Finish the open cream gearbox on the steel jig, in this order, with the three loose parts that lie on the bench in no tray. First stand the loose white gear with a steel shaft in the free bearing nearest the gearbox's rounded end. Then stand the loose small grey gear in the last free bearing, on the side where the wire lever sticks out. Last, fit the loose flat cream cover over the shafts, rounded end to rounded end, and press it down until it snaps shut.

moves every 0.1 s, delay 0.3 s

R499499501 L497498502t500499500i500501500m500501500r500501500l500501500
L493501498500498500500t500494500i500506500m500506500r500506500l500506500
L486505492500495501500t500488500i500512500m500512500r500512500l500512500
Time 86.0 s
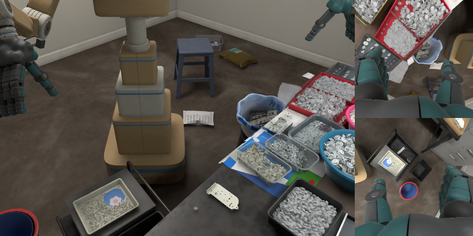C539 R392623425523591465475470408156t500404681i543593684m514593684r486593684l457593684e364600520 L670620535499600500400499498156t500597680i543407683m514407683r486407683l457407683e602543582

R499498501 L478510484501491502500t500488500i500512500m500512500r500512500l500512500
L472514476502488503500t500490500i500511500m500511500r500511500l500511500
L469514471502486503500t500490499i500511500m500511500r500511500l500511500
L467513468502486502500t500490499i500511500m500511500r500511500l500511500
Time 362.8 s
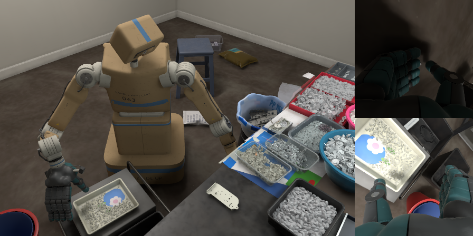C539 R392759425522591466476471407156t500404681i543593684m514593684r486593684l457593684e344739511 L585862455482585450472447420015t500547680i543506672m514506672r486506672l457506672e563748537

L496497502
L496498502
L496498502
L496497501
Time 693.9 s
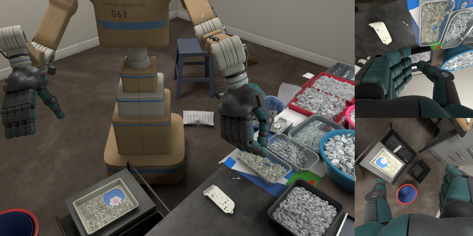C539 R392646426522587457475462411156t500404681i543593684m514593684r486593684l457593684e359635520 L559638391535588467582489557013t500522680i543483683m514483683r486483683l457483683e534600494

R500518501e503519495 L500519502e497515495
R500524501e502523496 L500525502e498521496
R500525501500500500500e503523498 L500524502e498521496
R500521502e502521497 L500521503e498519496
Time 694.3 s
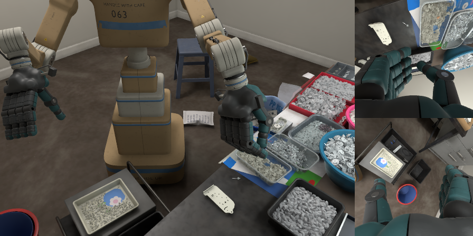C539 R392649426522587457475462411156t500404681i543593684m514593684r486593684l457593684e359637521 L559640391535588466582489557013t500522680i543483683m514483683r486483683l457483683e534602494

R500518502e502520495 L500518503e498517495
R500516501e501519494 L500516502e498516494
R499518501e501519495 L500517502e498517495
R499518501e501519495 L500517502e498517495
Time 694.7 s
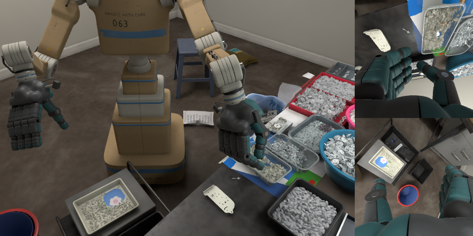C539 R392660426522588457475463411156t500404681i543593684m514593684r486593684l457593684e359647521 L559652391535588467582489557013t500522680i543483683m514483683r486483683l457483683e535614494

R499517501e501519495 L500516502e498517495
R500515501e501519494 L500515502e498517494
R500511501e500517492 L500511501e499516494
Re500511492 Le499509494
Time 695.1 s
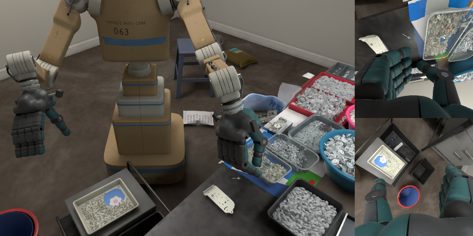C539 R392669426522588457475463411156t500404681i543593684m514593684r486593684l457593684e358656520 L559660391534588467582489557013t500522680i543483683m514483683r486483683l457483683e536625494

L500497502
hold
hold
hold
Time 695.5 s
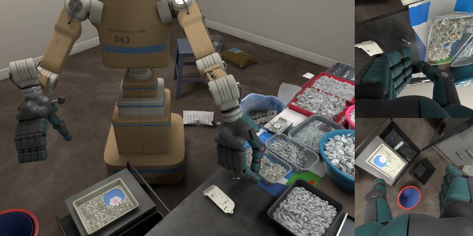C539 R392674426522588457475463411156t500404681i543593684m514593684r486593684l457593684e356663518 L559666391534588467582489557013t500522680i543483683m514483683r486483683l457483683e537634493

hold
hold
hold
hold
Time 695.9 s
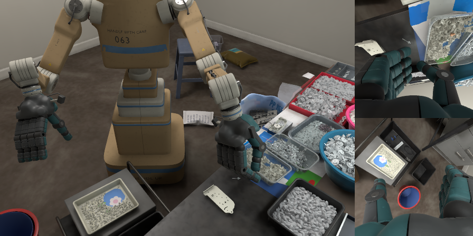C539 R392674426522588457475463411156t500404681i543593684m514593684r486593684l457593684e356663518 L560665391535588467582489557013t500522680i543483683m514483683r486483683l457483683e537633493

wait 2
L501502502
L502506502
L503508502
L503507503
L503506503
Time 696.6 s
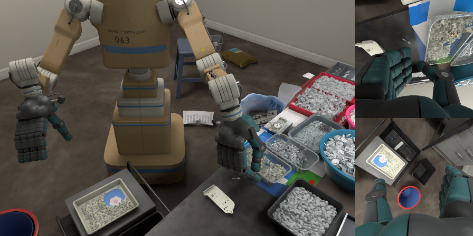C539 R392674426522588457475463411156t500404681i543593684m514593684r486593684l457593684e356663518 L560666391535588467582489557013t500522680i543483683m514483683r486483683l457483683e537633493

L502505502
L501503502
hold
hold
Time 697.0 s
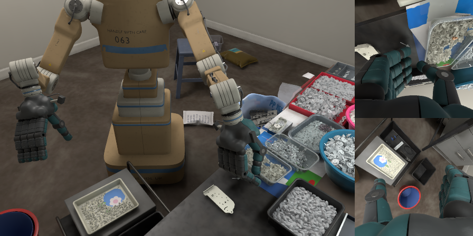C539 R392674426522588457475463411156t500404681i543593684m514593684r486593684l457593684e356663518 L561670391535588467582489557013t500522680i543483683m514483683r486483683l457483683e538635494

Li500499500
hold
hold
hold
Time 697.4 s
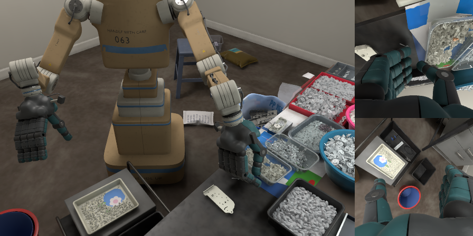C539 R391674426522588457475463411156t500404681i543593684m514593684r486593684l457593684e356663518 L561671391534588467582489557013t500522680i543483683m514483683r486483683l457483683e538636494

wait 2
L500499502499501500500
hold
L501500502500500500500
L501501501i500498500
hold
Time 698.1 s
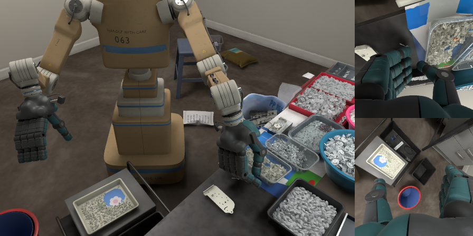C539 R391674426522588457475463411156t500404681i543593684m514593684r486593684l457593684e356663518 L561671391534588466582490556013t500522680i543483683m514483683r486483683l457483683e538636494

L500502502
hold
Lm500499500r500499500l500499500
L499502502500501500500i500497501
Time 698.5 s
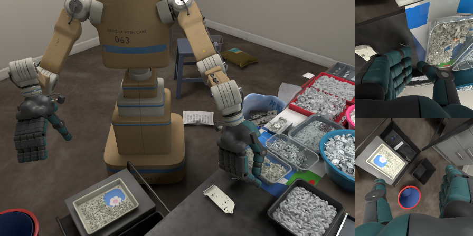C539 R391674426522588457475463411156t500404681i543593684m514593684r486593684l457593684e356663518 L561671391534588466582490556013t500522680i543483683m514483683r486483683l457483683e538636494

L498502502500502500500
L497502502500503500500
L497502502500503499500
L497497500499503499500i500499500
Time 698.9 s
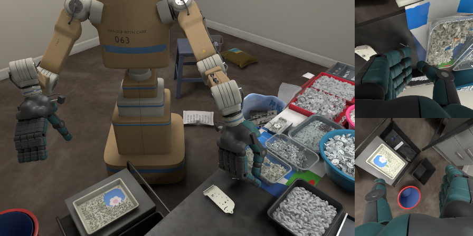C539 R391674426522588457475463411156t500404681i543593684m514593684r486593684l457593684e356663518 L561671391533588466583490555013t500522680i543483683m514483683r486483683l457483683e538636494

L496497501499503500500
L496497501500503500500i500500501
L497498501500503500500
L496498501500503500500
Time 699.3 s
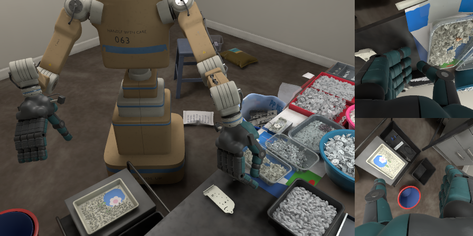C539 R392674426522588457475463411156t500404681i543593684m514593684r486593684l457593684e356663518 L560672391532588464585490551014t500522680i543482683m514482683r486482683l457482683e538637495

L497499501500503500500
L496498501500503500500
L497498501500503500500
L498498501
